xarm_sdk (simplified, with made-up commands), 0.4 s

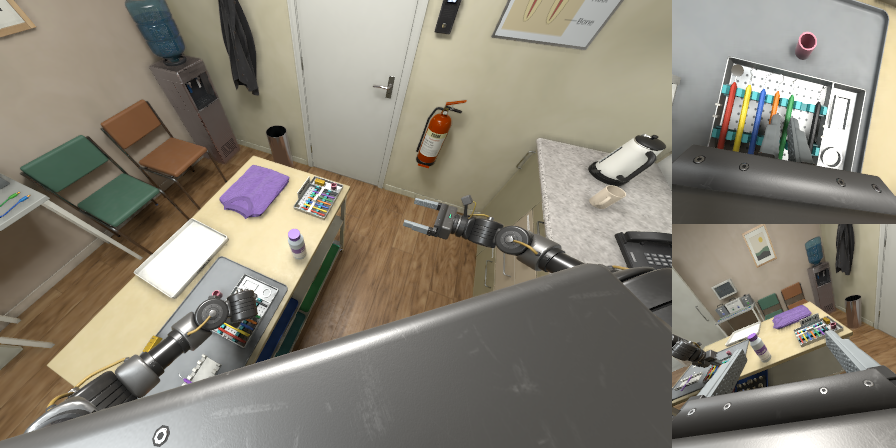R 479 -378 297, 69 71 -16, 70 -70 -15, 110. L 398 259 49, 27 33 -90, 78 -63 0, 12. Base. Camera 119 -19 881, 54 -15 -83, -26 -96 0
right.set_servo_cartesian([478.9, -378.0, 297.4, -136.8, -77.7, 2.1])
right.set_gripper_position(850)
left.set_servo_cartesian([397.5, 258.6, 49.4, -179.9, -25.2, 51.0])
left.set_gripper_position(91)
base.move(0.0, 0.0, 0.0)

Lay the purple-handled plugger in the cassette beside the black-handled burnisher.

right.set_servo_cartesian([478.5, -377.6, 297.8, -137.0, -77.7, 2.3])
left.set_servo_cartesian([331.7, 311.1, 69.5, -180.2, -29.0, 51.1])
